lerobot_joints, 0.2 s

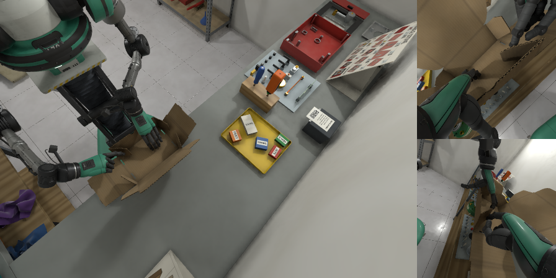R joints 4 22 -7 103 69 -77 -65, 406 -125 848, 6 24 -97, 24 94 25, 0, tips 33 78 94, 28 111 121, 5 41 64, -9 38 59, -22 38 54. L joints 2 19 -35 119 0 -79 31, 378 64 827, -9 1 -100, -98 16 9, 96, tips 15 36 106, 21 -130 106, 4 -130 108, -13 -131 104, -30 -124 84. Torso joints 323. Base. Camera 813 1 1673, -24 30 -92, 68 73 6
{"right_j1.pos": 4.4, "right_j2.pos": 22.2, "right_j3.pos": -7.0, "right_j4.pos": 103.3, "right_j5.pos": 68.7, "right_j6.pos": -77.4, "right_j7.pos": -64.6, "right_grip.pos": 0, "right_thumb_x.pos": 32.8, "right_thumb_y.pos": 78.1, "right_thumb_z.pos": 94.4, "right_index_x.pos": 28.3, "right_index_y.pos": 110.6, "right_index_z.pos": 120.8, "right_middle_x.pos": 5.0, "right_middle_y.pos": 40.6, "right_middle_z.pos": 64.2, "right_ring_x.pos": -9.4, "right_ring_y.pos": 37.6, "right_ring_z.pos": 59.2, "right_little_x.pos": -21.9, "right_little_y.pos": 37.7, "right_little_z.pos": 54.3, "left_j1.pos": 2.4, "left_j2.pos": 18.6, "left_j3.pos": -34.5, "left_j4.pos": 118.7, "left_j5.pos": -0.5, "left_j6.pos": -79.4, "left_j7.pos": 31.0, "left_grip.pos": 100, "left_thumb_x.pos": 14.7, "left_thumb_y.pos": 36.4, "left_thumb_z.pos": 106.2, "left_index_x.pos": 21.1, "left_index_y.pos": -129.9, "left_index_z.pos": 106.4, "left_middle_x.pos": 4.0, "left_middle_y.pos": -130.2, "left_middle_z.pos": 108.1, "left_ring_x.pos": -12.6, "left_ring_y.pos": -130.7, "left_ring_z.pos": 104.5, "left_little_x.pos": -30.4, "left_little_y.pos": -124.3, "left_little_z.pos": 84.4, "t1.pos": 323.0, "forward.pos": 0.0, "left.pos": 0.0, "turn_left.pos": 0.0}

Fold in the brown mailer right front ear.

{"right_j1.pos": 4.5, "right_j2.pos": 22.2, "right_j3.pos": -7.1, "right_j4.pos": 103.2, "right_j5.pos": 68.6, "right_j6.pos": -77.5, "right_j7.pos": -64.6, "right_grip.pos": 0, "right_thumb_x.pos": 32.8, "right_thumb_y.pos": 78.1, "right_thumb_z.pos": 94.5, "right_index_x.pos": 29.3, "right_index_y.pos": 110.8, "right_index_z.pos": 120.7, "right_middle_x.pos": 5.0, "right_middle_y.pos": 40.6, "right_middle_z.pos": 64.2, "right_ring_x.pos": -9.4, "right_ring_y.pos": 37.6, "right_ring_z.pos": 59.2, "right_little_x.pos": -21.8, "right_little_y.pos": 37.7, "right_little_z.pos": 54.3, "left_j1.pos": 3.0, "left_j2.pos": 18.1, "left_j3.pos": -34.3, "left_j4.pos": 117.3, "left_j5.pos": 1.2, "left_j6.pos": -81.0, "left_j7.pos": 30.4, "left_grip.pos": 100, "left_thumb_x.pos": 14.6, "left_thumb_y.pos": 36.7, "left_thumb_z.pos": 106.7, "left_index_x.pos": 20.7, "left_index_y.pos": -130.3, "left_index_z.pos": 106.7, "left_middle_x.pos": 4.9, "left_middle_y.pos": -117.9, "left_middle_z.pos": 114.7, "left_ring_x.pos": -12.5, "left_ring_y.pos": -131.3, "left_ring_z.pos": 104.7, "left_little_x.pos": -30.2, "left_little_y.pos": -125.4, "left_little_z.pos": 83.1, "t1.pos": 322.7, "forward.pos": 0.0, "left.pos": 0.0, "turn_left.pos": 0.0}
